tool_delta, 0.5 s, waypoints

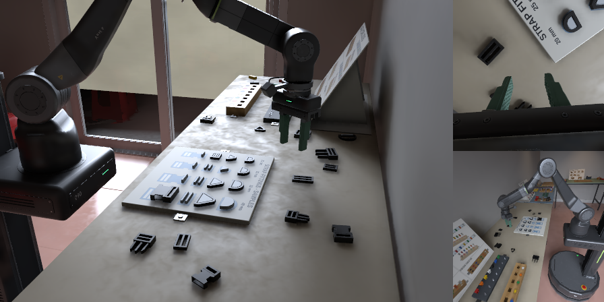R 159 391 924, 0 100 0, -65 0 76, 48. Base. Camera 457, 0 41 91, 100 0 0

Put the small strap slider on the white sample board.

R441429525500500443500 B500500500
